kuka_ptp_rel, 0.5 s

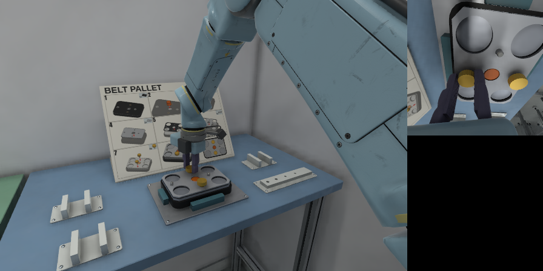R joints 8 47 4 87 -18 54 -126, 637 -58 62, 0 1 -100, -95 -32 0, 23. Torso joints 539. Base. Camera 135 170 361, 83 -43 -34, -46 -89 1

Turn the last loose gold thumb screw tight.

PTP_REL {A1 -11.48, A2 1.26, A3 -16.74, A4 -0.84, A5 15.98, A6 1.79, A7 49.90}
GRIP(0.2)
